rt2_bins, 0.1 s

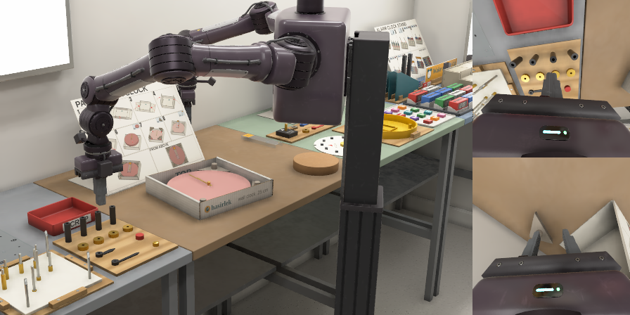R 514 -476 93, -1 1 -100, -32 95 1, 45. L 543 282 102, 0 0 -100, -68 -73 0, 0. Base. Camera -104 1829 802, 18 -93 -33, -98 -19 1

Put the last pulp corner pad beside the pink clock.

0 136 121 128 128 128 112 150 128 128 128 128 128 128 255 128 128 128
